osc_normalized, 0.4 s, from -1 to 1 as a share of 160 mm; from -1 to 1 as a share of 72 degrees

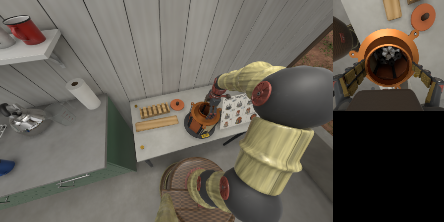R 501 -93 235, 0 0 -100, 100 3 0, 127. Base. Camera 47 192 924, 54 1 -84, 3 -100 0

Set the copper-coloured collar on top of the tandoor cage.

[0.000, 0.000, -0.060, 0.000, 0.000, 0.000, -0.72, 0.000, 0.000, 0.000]
